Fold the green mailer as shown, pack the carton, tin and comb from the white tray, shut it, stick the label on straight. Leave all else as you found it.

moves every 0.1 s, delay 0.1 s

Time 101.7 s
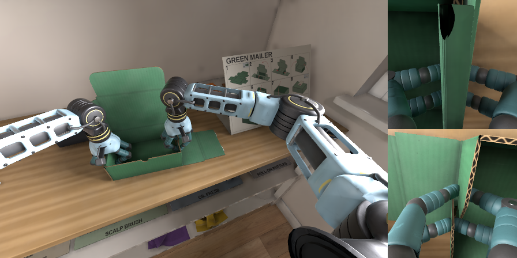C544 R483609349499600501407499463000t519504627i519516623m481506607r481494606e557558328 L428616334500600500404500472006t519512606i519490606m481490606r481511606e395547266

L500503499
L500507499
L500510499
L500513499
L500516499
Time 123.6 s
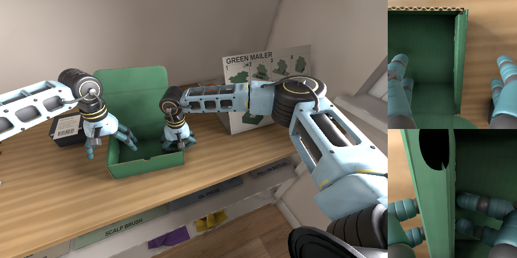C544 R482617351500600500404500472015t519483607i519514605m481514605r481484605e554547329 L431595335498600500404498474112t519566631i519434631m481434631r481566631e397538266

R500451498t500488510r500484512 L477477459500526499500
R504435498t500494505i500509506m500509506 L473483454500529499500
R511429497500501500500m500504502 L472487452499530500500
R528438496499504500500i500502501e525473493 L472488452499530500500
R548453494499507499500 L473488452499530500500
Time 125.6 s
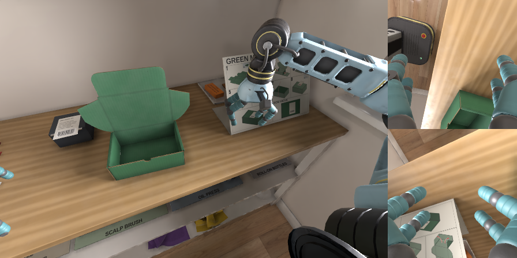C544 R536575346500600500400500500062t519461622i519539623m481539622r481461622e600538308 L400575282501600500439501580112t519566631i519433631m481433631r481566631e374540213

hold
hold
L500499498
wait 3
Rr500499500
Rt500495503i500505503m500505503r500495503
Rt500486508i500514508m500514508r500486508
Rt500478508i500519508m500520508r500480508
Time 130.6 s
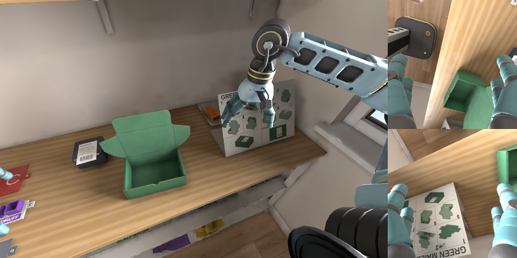C544 R536575346500600500400500500112t519434631i519566631m481566631r481434631e600538307 L400575282501600500439501580112t519566631i519433631m481433631r481566631e374540212

B500499501
B498495506
B495489515
B492481525
B490473533
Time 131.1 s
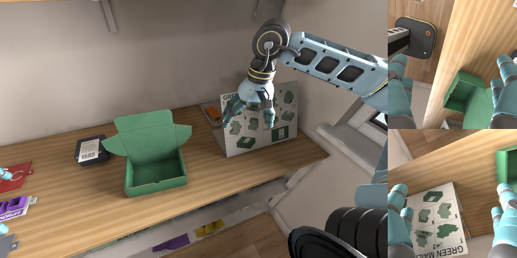C544 R537575345500600500400500500112t519434631i519566631m481566631r481434631e601538306 L400575281501600500439501580112t519566631i519433631m481433631r481566631e374540213

B488466541
L504498500500500501500 B486460549
B484454557
B482449563
B481445568
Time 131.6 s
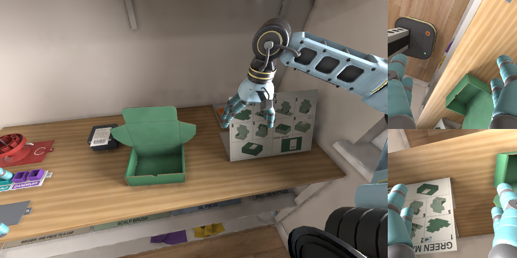C544 R536575346500600500400500500112t519434631i519566631m481566631r481434631e600538305 L400575282500600500439500580112t519566631i519433631m481433631r481566631e371540216

B480441573
B479438577
B479436579
B479434580
L501500501 B479434580
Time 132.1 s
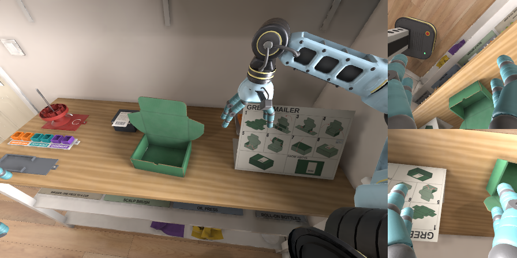C544 R536575346500600500400500500112t519434631i519566631m481566631r481434631e599538305 L400575282500600500439500579112t519566631i519433631m481433631r481566631e370540217

B479435580
B479437578
B479439575
B480442571
B482446566
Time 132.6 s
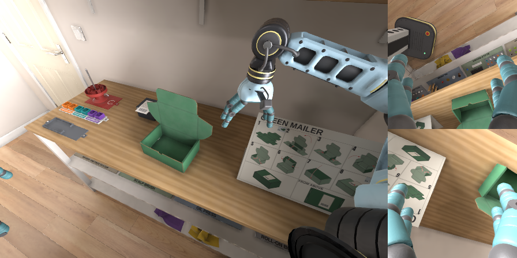C544 R536575346500600500400500500112t519434631i519566631m481566631r481434631e599538305 L400575282500600500439500579112t519566631i519433631m481433631r481566631e370540217

B483452560
B485457554
R498499499 B487463546
B489469538
B491477529
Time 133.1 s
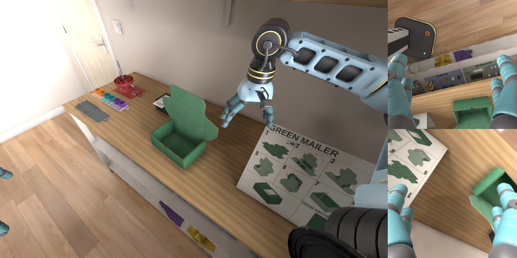C544 R536575346500600500400500500112t519434631i519566631m481566631r481434631e599538306 L400575282500600500439500579112t519566631i519433631m481433631r481566631e371540215

B493484521
B496491511
hold
hold
hold
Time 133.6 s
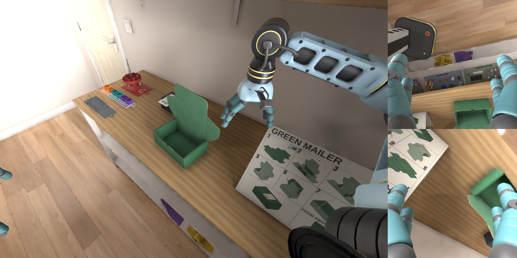C544 R536575346500600500400500499112t519434631i519566631m481566631r481434631e599538308 L400575282500600500439500579112t519566631i519433631m481433631r481566631e373540213

hold
hold
hold
hold
hold
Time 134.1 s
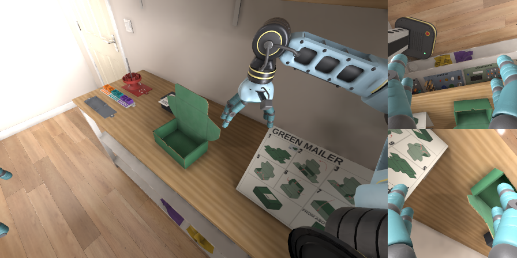C544 R536575346500600500400500500112t519434631i519566631m481566631r481434631e600538307 L400575282500600500439500580112t519566631i519433631m481433631r481566631e374540213

hold
R505516519500503500500t500511500i500489500m500489500r500511500
R512532540500507500500t500512500i500488500m500487500r500513500
R517544556500510500500t500511500i500489500m500488500r500512500
R521548561501511500500t500511500i500490500m500489500r500511500
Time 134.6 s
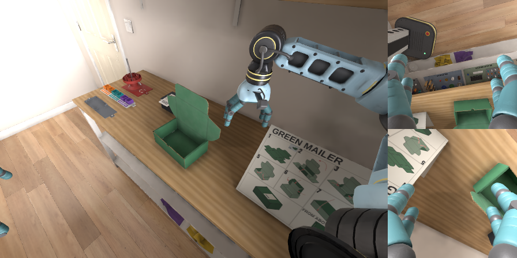C544 R538581354500600499400500504097t519444631i519557632m481556631r481444631e599539309 L400575282500600500439500579112t519566631i519433631m481433631r481566631e374540213

R529547559501511499500t500511500i500489500m500488500r500512500
R539545555502511499500t500511500i500489500m500488500r500512500
R550540548502511499500t500504500i500490500m500496500r500509500
R560536542502511500500t500504500i500497500m500496500r500504500
R566534536502511500500t500503500i500496500m500497500r500503500
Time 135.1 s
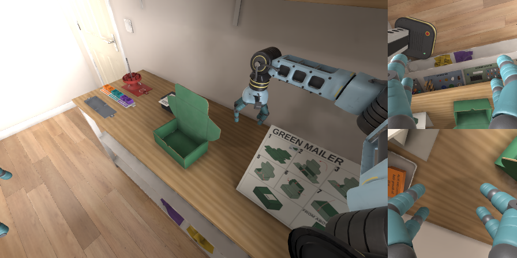C544 R552600377500600499402500520070t519457631i519543632m481543631r481458631e594543313 L400575281500600500439500579112t519566631i519433631m481433631r481566631e374540212

R569534531502511499500t500504500i500495500m500494500r500506500e496507503
R570536517502513499500t500514498i500478497m500477497r500523497e503508499
R571537503501514499500t500505499i500493499m500492499r500508499
R571537487501515499500t500497500i500503500m500504500r500495500
R569538477501515499500
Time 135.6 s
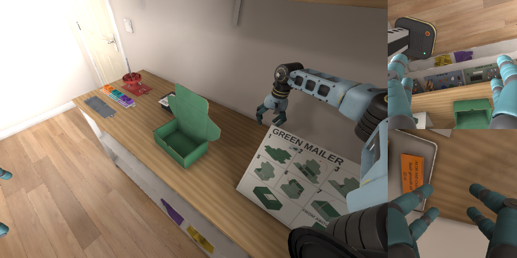C544 R580615386499600499407500537047t519467630i519530630m481529630r481472630e595547313 L400575281500600500439500579112t519566631i519433631m481433631r481566631e374540212

R563540473501514499500
R554544475501513499500
R537547482i500502500
R520546490
R507533496
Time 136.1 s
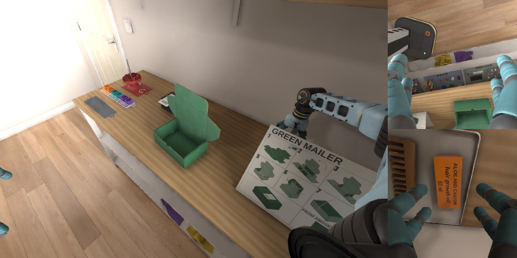C544 R603633378500600500415500553063t519460631i519539631m481539631r481461631e602552306 L400574282500600500439500579112t519566631i519433631m481433631r481566631e373540213

R501517498
hold
R500500498
hold
hold
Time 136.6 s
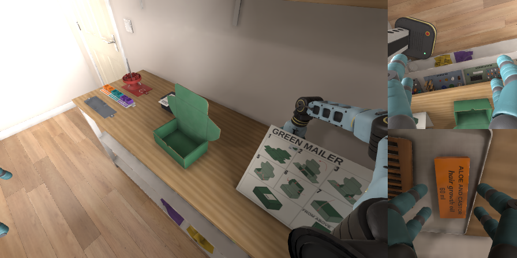C544 R604640378500600500415500553063t519460631i519539631m481539631r481461631e601554307 L400575282500600500439500580112t519566631i519433631m481433631r481566631e374540212

hold
R499499499500501500500
R498499499
R498498499
hold
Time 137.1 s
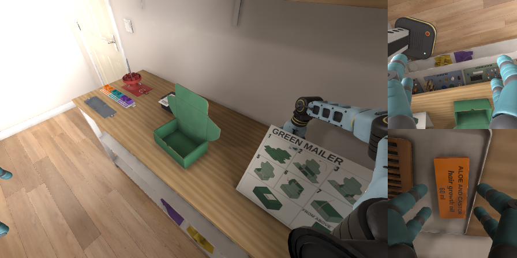C544 R604640378500600500416500554063t519460631i519539631m481539631r481461631e601555307 L400575282500600500439500580112t519566631i519433631m481433631r481566631e374540212

hold
hold
R500507500500499500500
R500515500500498500500
R500521500
R500522499
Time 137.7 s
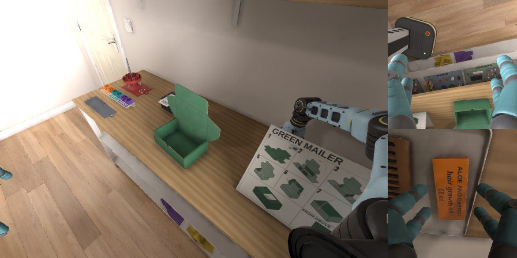C544 R603642378500600500415500553063t519460631i519539631m481539631r481461631e600555308 L400575282500600500439500579112t519566631i519433631m481433631r481566631e374540213

R500519499
R500515499
hold
hold
hold
